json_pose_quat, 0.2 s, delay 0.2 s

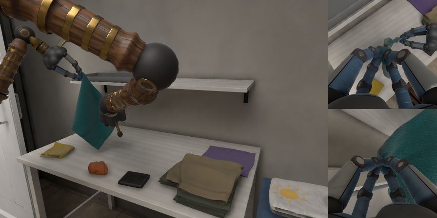R 685 -90 226, 70 56 -44, -37 81 45, 4, tips 0 -13 180, 11 1 181, 1 10 183, -11 -4 182. L 641 81 445, 59 -43 -69, -8 -88 48, 2, tips 0 10 180, 13 -3 181, 1 -12 180, -12 2 182. Base. Camera -153 -836 545, 85 46 -25, 47 -88 -3
{"right": {"position": [0.685, -0.090, 0.226], "rotation": [0.438, -0.062, 0.845, 0.301], "gripper": 0.004, "thumb": [0.000, -0.013, 0.180], "index": [0.011, 0.001, 0.181], "middle": [0.001, 0.010, 0.183], "ring": [-0.011, -0.004, 0.182]}, "left": {"position": [0.641, 0.081, 0.445], "rotation": [0.246, 0.918, 0.040, 0.308], "gripper": 0.002, "thumb": [0.000, 0.010, 0.180], "index": [0.013, -0.003, 0.181], "middle": [0.001, -0.012, 0.180], "ring": [-0.012, 0.002, 0.182]}, "base": [0.000, 0.000, 0.000]}

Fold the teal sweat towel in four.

{"right": {"position": [0.678, -0.108, 0.240], "rotation": [0.407, -0.119, 0.868, 0.256], "gripper": 0.000, "thumb": [0.000, 0.004, 0.170], "index": [-0.018, 0.000, 0.163], "middle": [0.000, -0.020, 0.164], "ring": [0.018, 0.000, 0.162]}, "left": {"position": [0.637, 0.088, 0.435], "rotation": [0.213, 0.929, -0.018, 0.303], "gripper": 0.000, "thumb": [0.000, -0.009, 0.169], "index": [-0.014, 0.000, 0.163], "middle": [0.000, 0.015, 0.163], "ring": [0.018, 0.000, 0.163]}}
